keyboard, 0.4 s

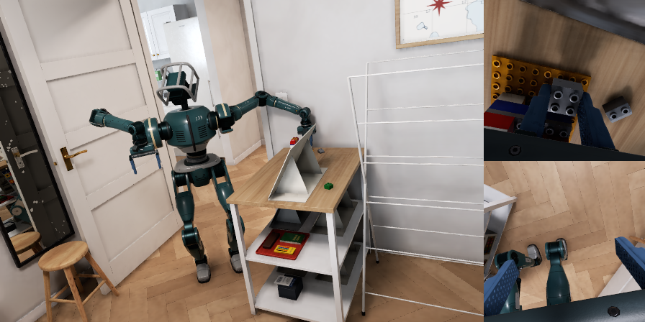R -565 533 1648, 0 100 0, -98 0 -21, 110. L 313 719 2198, -1 100 0, 92 1 -40, 30. Base. Camera 1531, -6 33 94, 99 17 0

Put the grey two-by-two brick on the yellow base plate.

L> d1 f16 w1 q1 x30
